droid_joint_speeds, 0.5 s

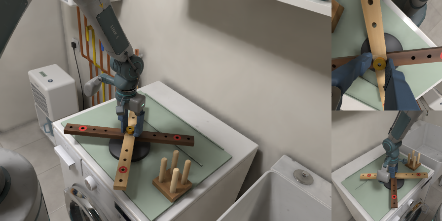R joints 6 32 120 0 28 -19, 491 -52 92, 0 0 -100, -22 98 0, 37. Torso joints 255. Camera -27 -540 716, 67 43 -60, 60 -79 10

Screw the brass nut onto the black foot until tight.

[0.07, -0.03, 0.06, 0.01, -0.03, -2.29, 0.59, 0.000]
